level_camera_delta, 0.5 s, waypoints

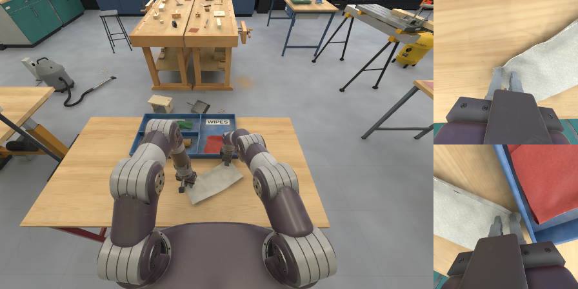R 64 871 541, 0 100 0, 25 0 97, 20. L -152 870 398, 0 100 0, 97 0 -26, 20. Base. Head 0 52. Camera 1689, 0 79 61, 100 0 0

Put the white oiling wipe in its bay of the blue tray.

R503485515500501500500 L493484503500503500500 B500500500
